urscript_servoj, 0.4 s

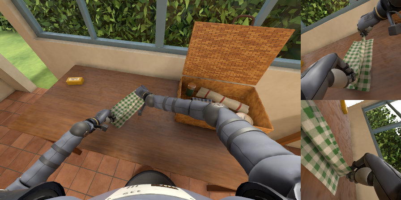R joints 58 8 -93 64 -4 -34 44, 667 55 57, 59 -15 -80, 55 80 26, 0, tips 17 49 124, 23 58 127, 4 45 124, -12 47 122, -28 49 109. L joints -9 41 -16 115 27 -39 30, 462 224 58, 18 -29 -94, -97 9 -22, 0, tips 15 -44 124, 19 -52 126, 4 -47 125, -13 -47 121, -27 -50 110. Torso joints 781. Base. Head 0 52. Camera 125 0 686, 62 0 -79, 0 -100 0
servoj([1.0121, 0.1422, -1.6166, 1.1124, -0.0652, -0.6020, 0.7663]) # right
rq_move(255) # right
set_thumb([0.017, 0.049, 0.124]) # right
set_index([0.023, 0.058, 0.127]) # right
set_middle([0.004, 0.045, 0.124]) # right
set_ring([-0.012, 0.047, 0.122]) # right
set_little([-0.028, 0.049, 0.109]) # right
servoj([-0.1634, 0.7228, -0.2863, 2.0031, 0.4734, -0.6773, 0.5316]) # left
rq_move(255) # left
set_thumb([0.015, -0.044, 0.124]) # left
set_index([0.019, -0.052, 0.126]) # left
set_middle([0.004, -0.047, 0.125]) # left
set_ring([-0.013, -0.047, 0.121]) # left
set_little([-0.027, -0.050, 0.110]) # left
set_torso([0.781])
set_base([0.000, 0.000, 0.0000])
set_head([0.0010, 0.9070])

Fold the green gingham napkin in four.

servoj([0.9589, 0.1914, -1.5922, 1.1365, -0.1392, -0.5478, 0.8071]) # right
set_thumb([0.017, 0.068, 0.116]) # right
set_index([0.020, 0.040, 0.121]) # right
set_middle([0.004, 0.041, 0.122]) # right
servoj([-0.2118, 0.6518, -0.2962, 1.9900, 0.3677, -0.6346, 0.5252]) # left
set_thumb([0.017, -0.064, 0.115]) # left
set_index([0.019, -0.037, 0.120]) # left
set_middle([0.005, -0.041, 0.122]) # left
set_base([0.000, 0.000, -0.0002])
